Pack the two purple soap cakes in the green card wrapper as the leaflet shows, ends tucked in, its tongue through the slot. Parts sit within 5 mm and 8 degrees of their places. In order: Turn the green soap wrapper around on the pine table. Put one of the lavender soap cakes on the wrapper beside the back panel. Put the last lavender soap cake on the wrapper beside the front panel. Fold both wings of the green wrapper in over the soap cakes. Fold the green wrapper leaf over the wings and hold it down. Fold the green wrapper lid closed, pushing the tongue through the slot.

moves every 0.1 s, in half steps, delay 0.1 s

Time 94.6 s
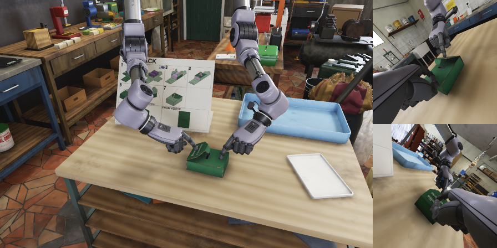C532 R491640427522598499597478495000t533578595i527612621m505540564r489537558l473536555e450571501 L542643429482598494577518561000t533421595i526390621m505460564r489462559l473464555e556562512

Ri500497500
R502504501i500499500 L505512506
R502506501 L509512505
R502506501i500499500 L511512505
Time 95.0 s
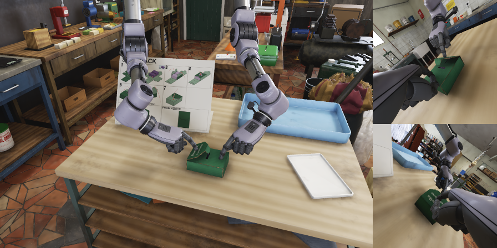C532 R491640427522598499597478495000t533578595i527612621m505540564r489537558l473536555e450571500 L542643429481598494577518561000t533421595i526390621m505460564r489462559l473464555e556561512

R502506501 L511512504
R502506501i500498501 Li499510503
R502506501i500497501
R501506502 Li499510503
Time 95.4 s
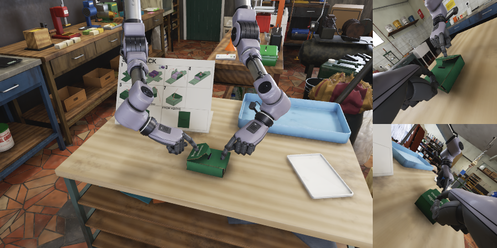C532 R492641427522598499597478495000t533578595i527612621m505540564r489537558l473536555e451570500 L544643428482598494577518561000t533421595i526390621m505460564r489462559l473464555e557561511

R499506502i500497501
R499508502i500497501
hold
R499506502i500496502
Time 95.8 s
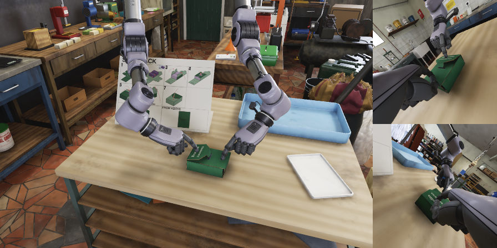C532 R492642426522598499597478495000t533578595i527612620m505540564r489537558l473536555e451570499 L544643428482598494577518561000t533421595i526390621m505460564r489462559l473464555e557561511

R499506502
R499506502
Ri500495502
hold
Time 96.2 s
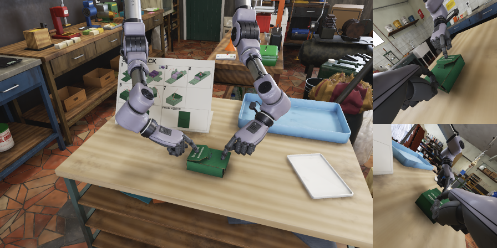C532 R492642426522597499597478495000t533578595i527612621m505540564r489537558l473536555e451570499 L544643428482598494577518561000t533421595i526390621m505460564r489462559l473464555e557561511

hold
R499504504 L497512510i499510504
R497502503i500495502 L492512512
Ri500495502 L490514514
R497504503 L487514515i499508503
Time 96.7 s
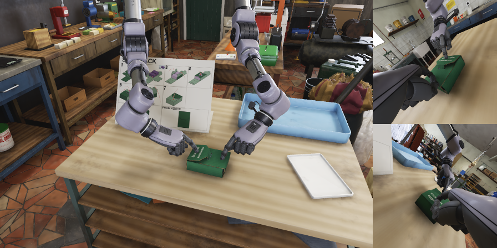C532 R492642426522597498597478495000t533578595i527611621m505540564r489537558l473536555e451570499 L543643428482598494577518561000t533421595i526391622m505460564r489462559l473464555e556561512

R497506503i500495501
Li500508502
R499506502
Li500507502
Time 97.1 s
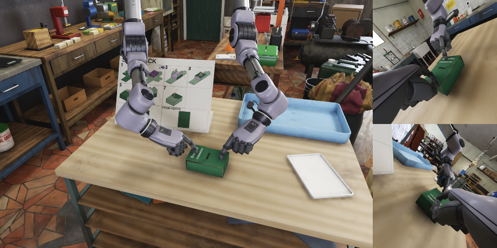C532 R492643427522598499597478495000t533578595i526609621m505540564r489537558l473536555e451570499 L542643429482598494577518561000t533421595i526391622m505460564r489462559l473464555e555562513

R502504501i500496501 L497514510i500508502
R502504501
R502500501
R499496502i500496501
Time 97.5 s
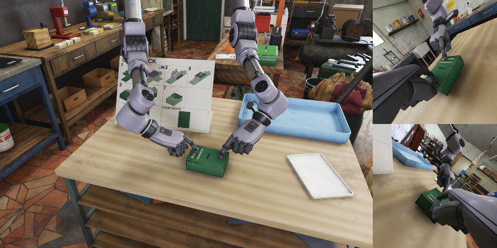C532 R492643426522598499597478495000t533578595i526608621m505540564r489537558l473536555e451569498 L542643429482598494577518561000t533421595i526390621m505460564r489462559l473464555e555562513

R499494502
R499496502i500498501
R499498504i500503500
Ri500504499
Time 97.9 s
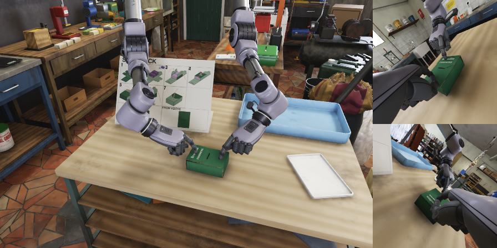C532 R492642426522598499597478495000t533578595i526606622m505540564r489537558l473536555e451570499 L542643429482598494577518561000t533421595i526391621m505460564r489462559l473464555e555562513

R499500502i500504499
hold
R499500502 Li500508503
R497492503 L498504508
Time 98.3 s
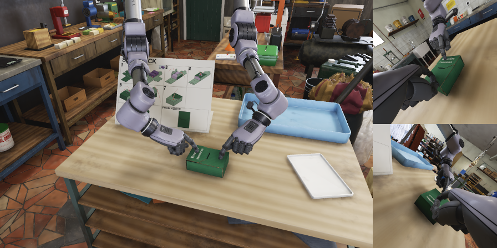C532 R492641426521598499598478495000t533578595i526610621m505540564r489537558l473536555e451570499 L542643429482598494577518561000t533421595i526391621m505460564r489462559l473464555e555562513

R492480506 L500490506
R478462510 L513464500i500506503
R464446514 L529438488
R451434516 L549420477i501496498
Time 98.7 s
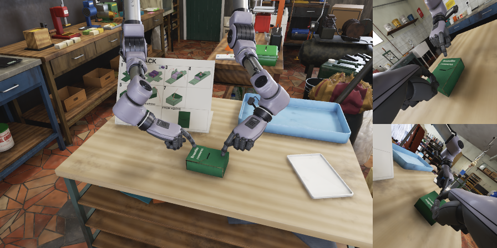C532 R488633428521598498598479495000t533578595i526610621m505540564r489537558l473536555e447573505 L545635428484599495578516561000t533421595i526397624m505460564r489462559l473464555e554564516

R446434519 L560418475i501495498
R457450516 L554438481i501494497
R472468510 L536458486
R486486506 L516482495
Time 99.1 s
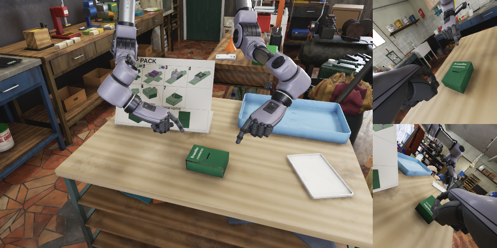C532 R479622431521598498598479495000t533578595i526610621m505540564r489537558l473536555e438574510 L555622424484599495578515561000t533421595i526391622m505460564r489462559l473464555e559563514

L505494497
hold
hold
hold
hold
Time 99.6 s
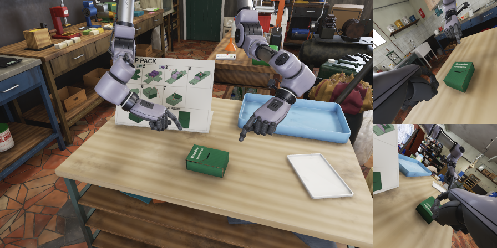C532 R478621432521598499598478495000t533578595i526610621m505540564r489537558l473536555e436574510 L556621424484599496578515561000t533421595i526390621m505460564r489462559l473464555e561562513

R499500498
L498502499
hold
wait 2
Rt500499502m500500501
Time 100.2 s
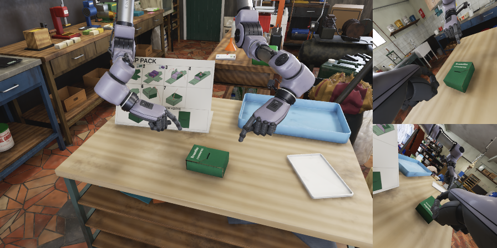C532 R478621432521598499598479495000t533578595i526610621m505540564r489537558l473536555e436574510 L556621424484599496578515561000t533421595i526390621m505460564r489462559l473464555e561562513

Rt499485515i500499501m500498511r500498505l500499501
Rt494456530i500498502m500510541r501498526l501495514
Rt489430528i499496503m500542557r499521555l500506540
Rt485430513m500565545r496556556l493540551
Rt488453499m500554518r495568532l486567531
